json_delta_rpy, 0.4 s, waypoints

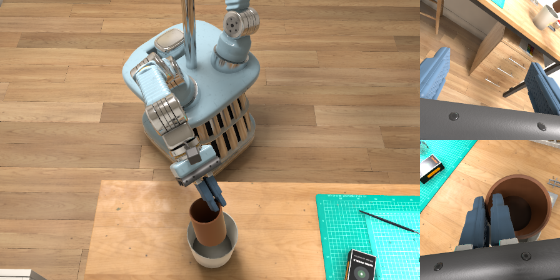R 639 -515 233, 81 -12 -57, -14 -99 0, 10. L 344 284 203, 66 -67 -33, -56 -74 38, 94. Camera 871 -760 1043, -38 37 -85, 70 72 0

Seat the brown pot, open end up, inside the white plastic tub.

{"right": {"position": {"x": 12.5, "y": -2.6, "z": -74.1}, "rotation": {"roll": 1.7, "pitch": 8.0, "yaw": 0.2}, "grip": 0.00}, "left": {"position": {"x": 0.1, "y": -0.1, "z": 0.0}, "rotation": {"roll": 0.0, "pitch": -0.1, "yaw": 0.0}}}
